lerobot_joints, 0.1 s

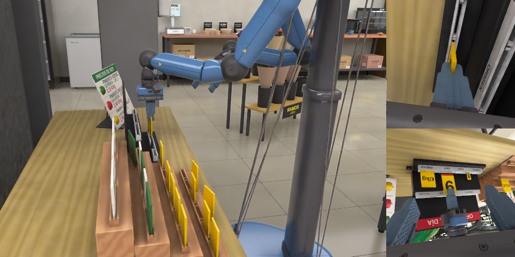R joints 1 -35 135 35 -65 -47, 345 -105 1058, 55 51 -66, -66 75 2, 94. L joints -19 24 74 0 -98 -59, 552 54 970, 0 0 -100, 98 20 0, 3. Torso joints 840. Base. Camera 401 1322 1383, -1 -94 -34, -100 1 2
{"right_j1.pos": 1.4, "right_j2.pos": -35.1, "right_j3.pos": 135.0, "right_j4.pos": 35.5, "right_j5.pos": -65.0, "right_j6.pos": -47.4, "right_grip.pos": 100, "left_j1.pos": -19.0, "left_j2.pos": 23.7, "left_j3.pos": 74.0, "left_j4.pos": -0.1, "left_j5.pos": -97.8, "left_j6.pos": -59.2, "left_grip.pos": 3, "t1.pos": 840.3, "forward.pos": 0.0, "left.pos": 0.0, "turn_left.pos": 0.0}

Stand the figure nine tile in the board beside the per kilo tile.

{"right_j1.pos": 1.4, "right_j2.pos": -35.1, "right_j3.pos": 134.9, "right_j4.pos": 35.5, "right_j5.pos": -65.1, "right_j6.pos": -47.4, "right_grip.pos": 100, "left_j1.pos": -19.0, "left_j2.pos": 23.8, "left_j3.pos": 73.5, "left_j4.pos": 0.0, "left_j5.pos": -97.4, "left_j6.pos": -59.2, "left_grip.pos": 0, "t1.pos": 840.3, "forward.pos": 0.0, "left.pos": 0.0, "turn_left.pos": 0.0}
